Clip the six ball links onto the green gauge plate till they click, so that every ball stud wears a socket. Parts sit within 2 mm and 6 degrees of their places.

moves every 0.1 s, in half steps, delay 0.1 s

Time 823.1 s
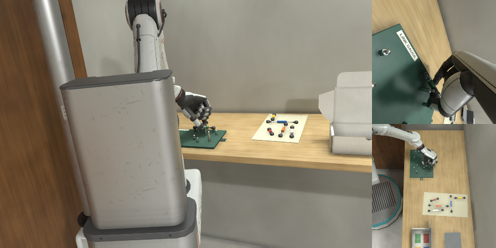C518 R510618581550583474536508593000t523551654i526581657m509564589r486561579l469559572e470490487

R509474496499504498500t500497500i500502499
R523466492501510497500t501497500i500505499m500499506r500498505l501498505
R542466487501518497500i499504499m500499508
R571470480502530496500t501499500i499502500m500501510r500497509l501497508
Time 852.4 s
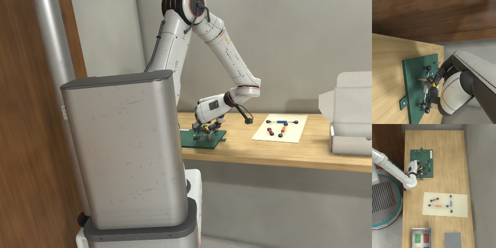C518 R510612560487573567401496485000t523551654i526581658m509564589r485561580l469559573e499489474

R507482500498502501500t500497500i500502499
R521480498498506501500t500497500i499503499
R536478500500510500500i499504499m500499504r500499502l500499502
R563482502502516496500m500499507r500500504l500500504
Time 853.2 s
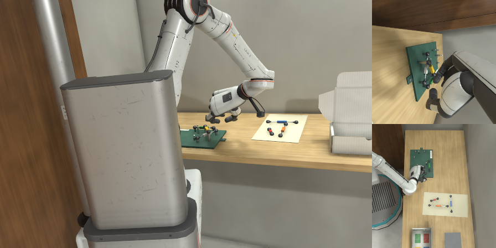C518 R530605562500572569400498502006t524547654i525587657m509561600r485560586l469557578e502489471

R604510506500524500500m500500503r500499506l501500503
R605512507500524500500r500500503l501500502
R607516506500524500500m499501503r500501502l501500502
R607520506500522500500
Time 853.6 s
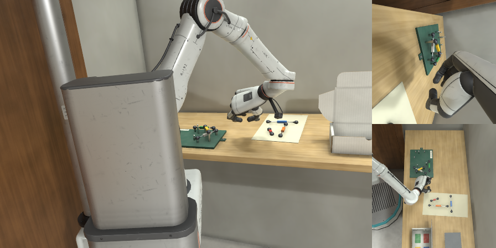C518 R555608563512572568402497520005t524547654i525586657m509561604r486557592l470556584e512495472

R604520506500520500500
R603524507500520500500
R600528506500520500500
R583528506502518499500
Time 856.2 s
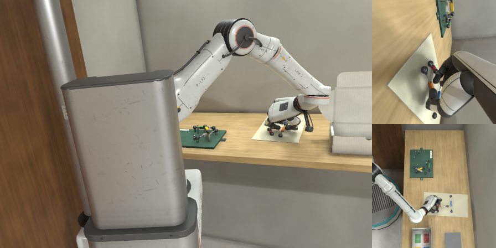C518 R594622565527572564410496543006t524547654i525586657m508562605r486557593l470555585e532513476

R497508499
R499498498t500504501i501495500
R497498499
Rt500504500i500494499
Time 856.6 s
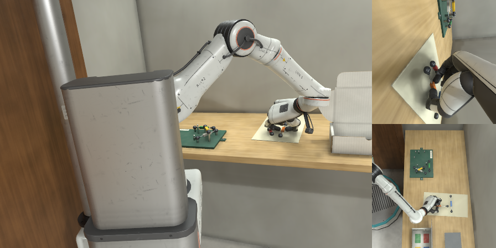C518 R594623565527572564410496543005t524548654i525586657m508562605r486557593l470555585e533514476

Rt500504500i500494500
Ri500494500
Rt501499500i501498499
Rt501500498i501497497m500500497r500500497l500500497
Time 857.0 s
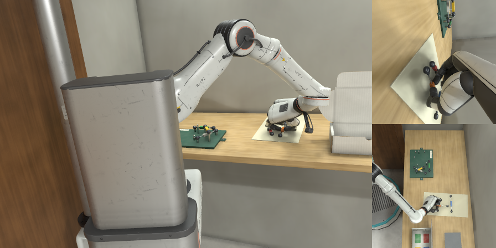C518 R593623565527572564410496543000t524552655i525581658m509562605r486557593l470555585e533514476

Rt501506496i501493495m500500495r500500496l500500496
R499498498t502511495i502489494r500500496l501500496
Rt502512495i502489495m500500495r500500496l501501496
R497496499t501508497i501492497m500500496r500500496l501501496
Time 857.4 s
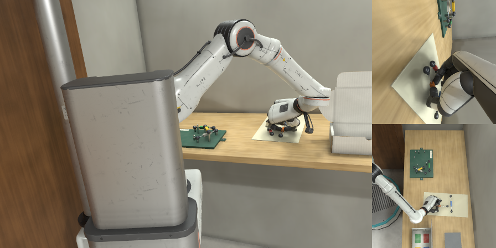C518 R594623565527572564410496543000t524552654i526580656m509562600r486557589l470556580e533514476

R497496499t500505498i500495498m500500496r500501496
Rt501505498m500500496r500501496l500501497
Rm500500496r500501496l500501497
R494490499498502501500m500500496r499501496l500501497
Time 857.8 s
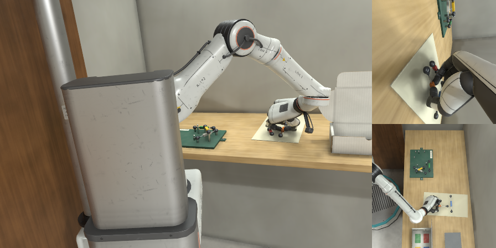C518 R594623565527572564410496543000t524552654i526580656m509562595r486558584l470557576e533514476

R490480499498506501500m500500496l500501497
R473470503493516504500m500501497r499502498l500501498
R451462506489530509500m500502498l500501499
R429456508487542509500t501506497i501494497r500502499
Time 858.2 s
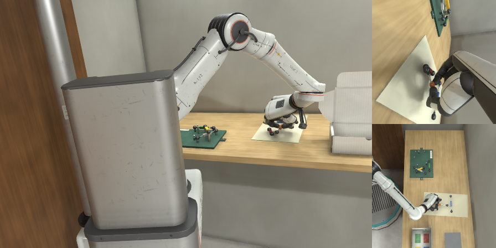C518 R590619566531575558414495551000t524552654i526580656m509563590r486559580l469559573e529509475

R413460509484548508500t501508496i502493496m500501499r500502499
R404464510483552504500t501510495i502491495
R398468512487552499500t501511495i502490495
R395472511488550496500t502512495i502488494
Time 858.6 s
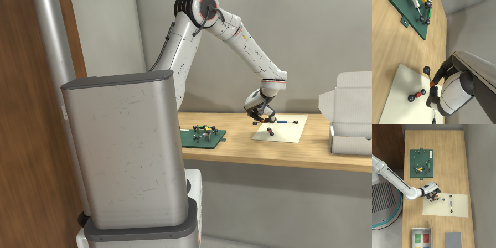C518 R572611567545582535439499580000t524552654i526580656m509564589r486561580l469559573e507492472

R395476511490546495500
R398478512492544496500t502513495
R397482510494542494500
R397484510494542494500
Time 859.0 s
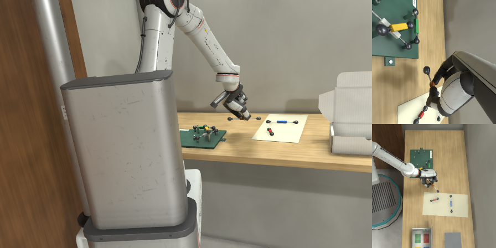C518 R550607569556582510471507596000t525552654i527580656m509564589r486561580l469559573e485483466

R398488509497540495500
R398490512498540494500
R401492513499540491500
R399496514499542491500
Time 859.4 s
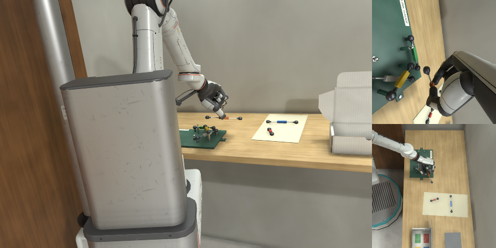C518 R528604570560579490503510599000t525552654i527580657m509564589r486561580l469559573e475481464

R398500512501544490500
R401502513500546488500
R399508514498550487500
R401516513500552486500
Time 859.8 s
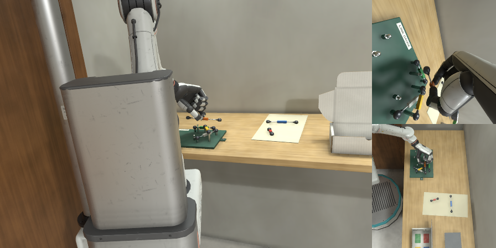C518 R506603572560575470537507593000t525552654i527580657m509564589r486561580l469559573e468484475

R405526512506554487500
R422532508507548488500
R448536505504534492500
R473532503505520497500
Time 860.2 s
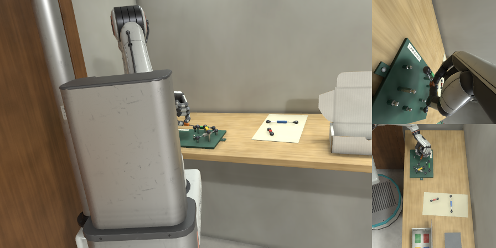C518 R486609573552571453568498573000t525552654i527580657m509564589r486561580l469559573e456495494

R492524503502510499500
R501514502500504500500
R503506501t501511495i501489495
Rt501507497i501493497l500501499
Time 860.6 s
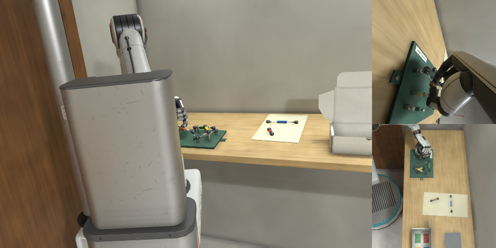C518 R483613573550571451573496568000t525552654i527580657m509564589r486561580l469559573e452501501

Rt501505497i501494497
hold
hold
Rl501499500
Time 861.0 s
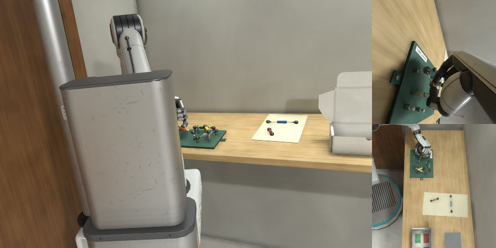C518 R483614573550571451573496568000t525552654i526580657m509564589r486561579l468560572e453501501

R505500497
hold
hold
R502498499
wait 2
R502500496
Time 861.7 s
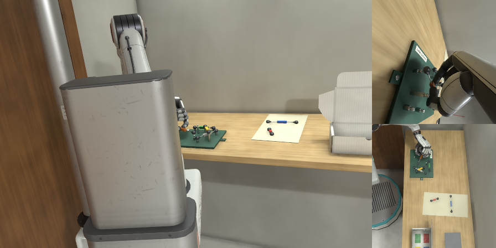C518 R484614573550571451573496568000t525552654i526580657m509564589r486561579l469559572e453501501

R500502493498498501500
R500504493
R502506496
R503510498
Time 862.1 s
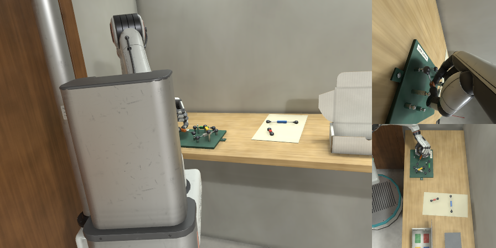C518 R484614572550571451572497569000t525552654i526580657m509564589r486561579l469559572e453501500

R501510497
R501508497
R502508499
hold
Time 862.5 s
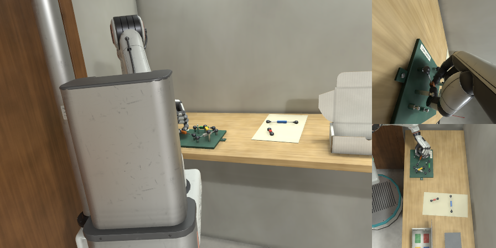C518 R484617572550571451572497569000t524552654i526580656m509564589r486561579l469559572e452502501

R502498499t502507497i501494497
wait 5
Rt502511495i502490495m500499501r500500501l501500501
Rt503518492i503484491m500499502r500499501l501500502
R502502499t504525487i504478486m500500501l501500501
